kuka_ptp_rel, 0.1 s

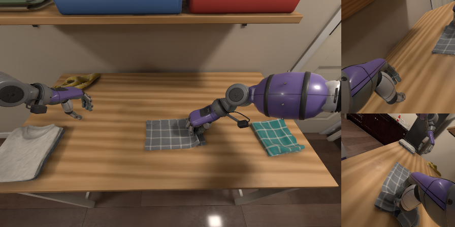R joints 108 45 -115 95 120 -35 -64, 453 -106 821, 0 1 -100, 0 100 1, 0, tips 17 44 121, 20 58 126, 4 57 125, -13 53 121. L joints 83 79 -73 106 77 -41 5, 493 329 903, 0 0 -100, -91 42 0, 31, tips 15 -24 125, 21 -70 126, 4 -70 125, -12 -71 122. Torso joints 438. Base. Head 0 52. Camera 159 0 1315, 62 0 -78, 0 -100 0

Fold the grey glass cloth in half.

R: PTP_REL {A1 0.81, A2 -0.05, A3 -0.41, A4 0.39, A5 0.09, A6 -0.14, A7 0.59}
L: PTP_REL {A1 -0.08, A2 -0.09, A3 -0.06, A4 -0.11, A5 -0.03, A6 0.07, A7 -0.02}
L: GRIP(31.1)
